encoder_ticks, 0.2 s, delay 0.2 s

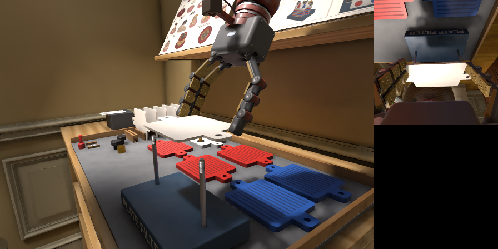R joints -3 45 22 82 -3 61 -4, 527 18 167, -50 -7 -87, 16 -99 -1, 119. Torso joints 426. Camera 350 -313 252, 38 90 -23, 92 -39 -4
2010,2561,2296,2982,2018,2738,2000,119,426

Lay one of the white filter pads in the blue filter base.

2010,2575,2300,2973,2013,2729,2008,115,426
